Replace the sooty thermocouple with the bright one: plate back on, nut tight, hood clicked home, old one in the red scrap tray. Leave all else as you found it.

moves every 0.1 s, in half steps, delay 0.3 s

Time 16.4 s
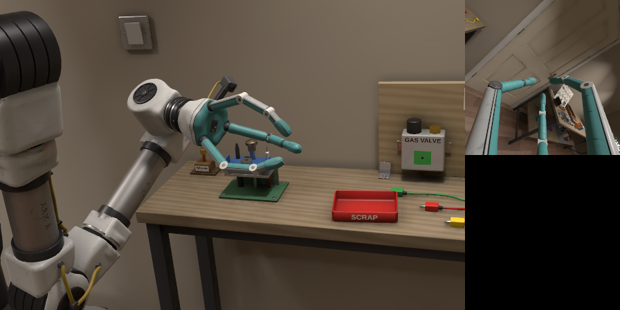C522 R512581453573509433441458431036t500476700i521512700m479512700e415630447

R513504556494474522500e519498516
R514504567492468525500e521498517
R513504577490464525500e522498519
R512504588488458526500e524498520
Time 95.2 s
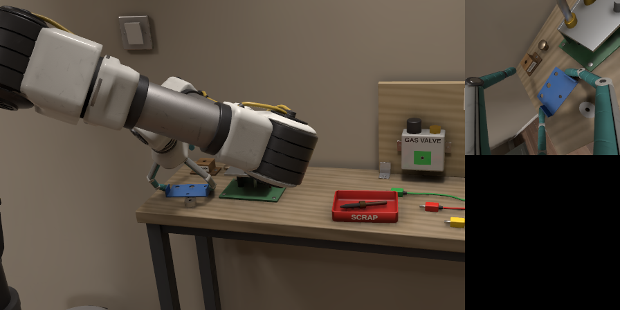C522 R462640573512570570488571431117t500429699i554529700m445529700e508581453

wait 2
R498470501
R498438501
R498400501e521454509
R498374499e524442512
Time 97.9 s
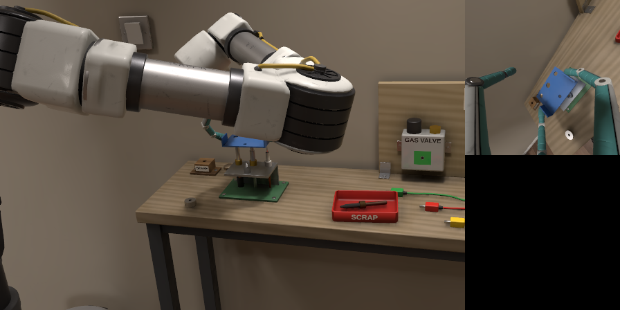C522 R499610563525569568476573436116t500429699i554529700m445529700e518561433

R496528499
R496526499
R496518499
hold
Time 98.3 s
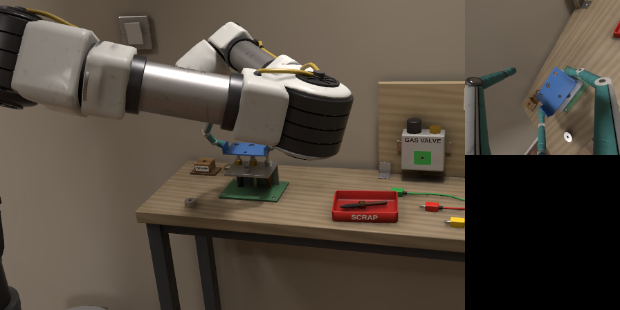C522 R499615563526569568474572436116t500429699i554529700m445529700e517563433

hold
hold
R498506499
R498514499
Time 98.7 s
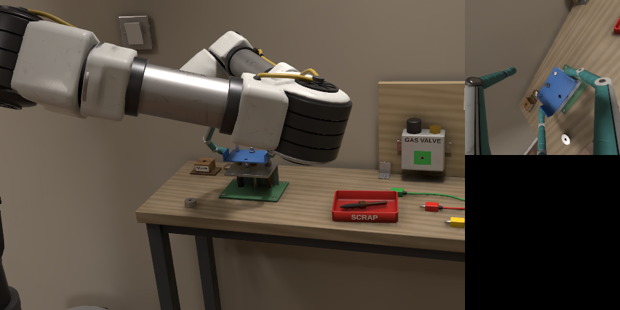C522 R499618563526569568474572436116t500429699i554529700m445529700e517564432

R498522499e499502496
R498522501
R498516501
hold
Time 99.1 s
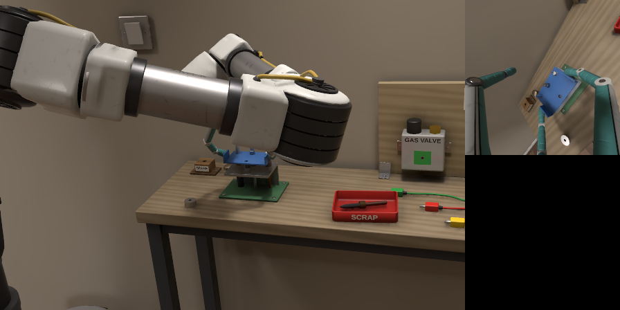C522 R499620563526569568474572436116t500429699i554529700m445529700e517564432

hold
hold
hold
hold
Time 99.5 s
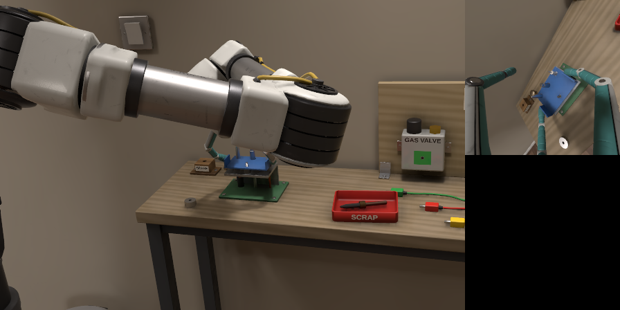C522 R499622563526569568474572436116t500429699i554528700m445529700e516565432

Ri494499500m505499500
R496498499500502500500i500501500m500501500
Rt500499500i501501500m499501500
R496496499500500500500t500498500i502501500m499501500
R496486501t500497500i502501500m498502500
R498472501t500496500i502502500m498502500
R498458501t500495500i508506500m493506500
R498452499t500498500i507506500m493506500
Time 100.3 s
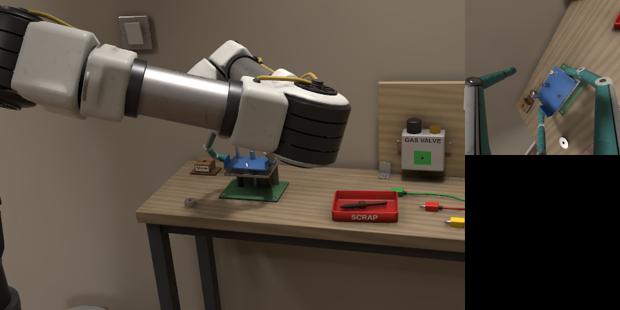C522 R499622563526569567474572436120t500428699i556529700m444529700e516565433

R496462499t500502500i505505499
R496476499
hold
hold
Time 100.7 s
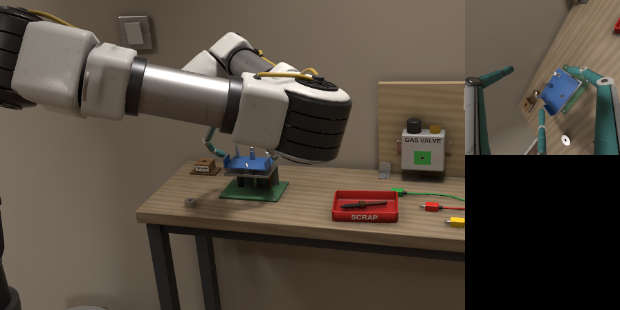C522 R499617563526569567474572436135t500424699i563535700m437535700e517562433

hold
R486492494489484489500t500503500i497498500m502500499
R476488488478466479500t500509500i492496500m507497499
R465484485469452471500t500513500i489494500m510495500
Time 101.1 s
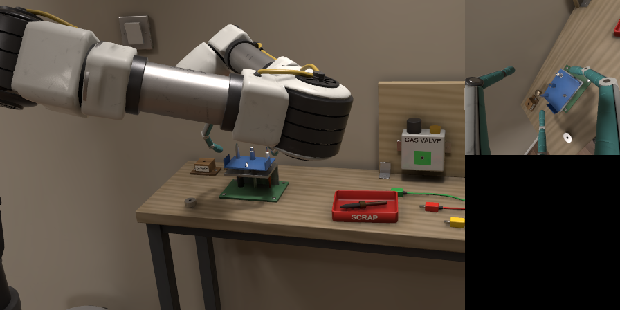C522 R499615563526569567474572436135t500426699i564536699m436536700e517562433

R460484482467446470500t500513500i489494500m511494500
R459484480467444470500t500513500i489494500m511494500
R460482482467444470500t500512500i489494500m511494500e508464523
R460484482467444470500t500512500i489494500m511494500
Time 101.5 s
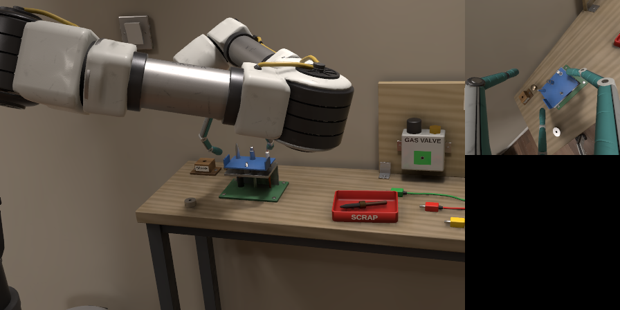C522 R495614560521575563497565424110t500440699i553530699m446531699e518559435

R458486484465442472500t500512500i489494500m511494500
R458490484466442474500t500512500i490494500m510494500
R457494487468440475500t500512500i490494500m510494500
R459498488469438477500t500512500i490494500m510494500
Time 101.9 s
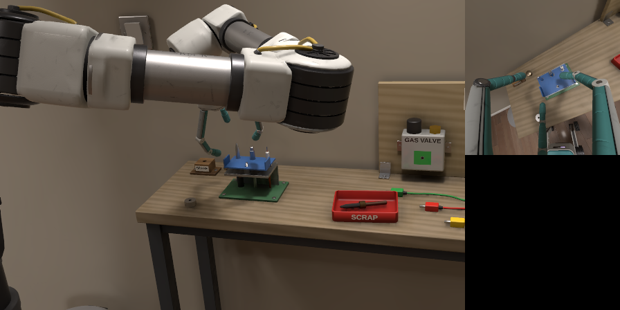C522 R489612557516582554531548418078t500456699i539523699m460523699e519554440

R460500490469438479500t500512500i490494500m510494500
R459502493470436481500t500505500i491495500m510494500
R459506495471436485500t500505500i496498500m504498500
R460510497472434487500i497498500m504498500
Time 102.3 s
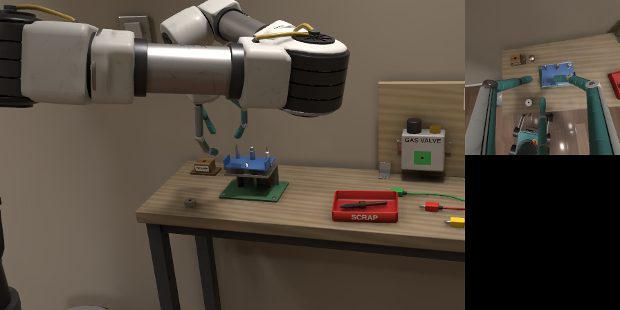C522 R482612554511589544562528427047t500472699i526515699m473516699e519551446

R460514498472434489500t500506499i494496499m506497499
R460516498471434491500t500501500i499499500m501499500
R461516500471434493500t500499500m500500501
R461518500471434493500m498501501
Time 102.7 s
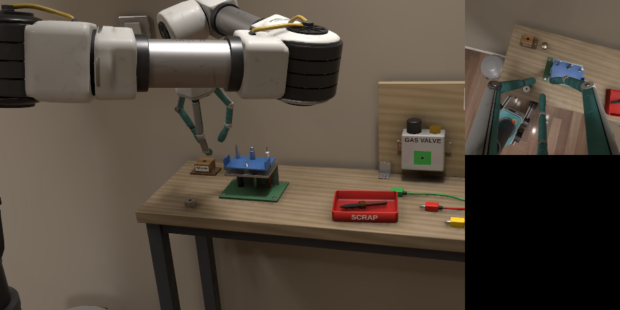C522 R476614553505595532586512451033t500478699i520511699m480512699e518550454

R459520501471434493500
R459522503473434493500
R459528503473434493500
R463540502476432494500
